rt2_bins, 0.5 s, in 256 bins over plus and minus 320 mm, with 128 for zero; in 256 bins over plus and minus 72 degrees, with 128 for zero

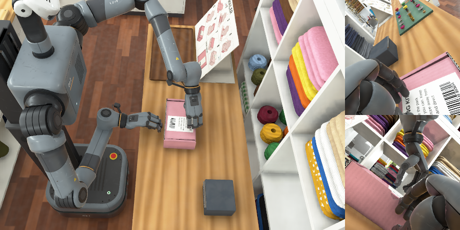R 418 -18 864, 70 -2 -71, 71 -2 71, 17, tips 17 30 124, 25 64 125, 6 63 124, -14 64 121. L 560 -22 917, 4 -4 -100, -20 98 -4, 25, tips 17 -26 123, 25 -68 125, 6 -68 125, -14 -68 121. Base. Camera 439 -703 1991, 4 55 -83, 100 1 5

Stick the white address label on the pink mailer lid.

0 131 128 127 128 128 128 209 128 128 128 128 128 128 128 128 128 128 128 128 126 128 122 128 122 128 187 128 128 128 128 128 128 128 128 128 128 128 128 128 128 128
